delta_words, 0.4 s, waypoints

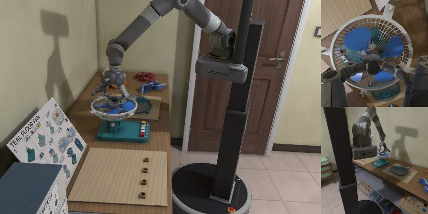R -216 606 1360, -5 100 3, -85 -6 52, 41, tips 0 -33 157, 30 122 160, 0 31 160, -30 125 157. Base. Camera 805, 2 42 91, 100 -6 0

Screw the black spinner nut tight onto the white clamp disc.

R right 1 near 1 ccw 50 close 1t500499500i500503497m500500500r500500500 B500500500
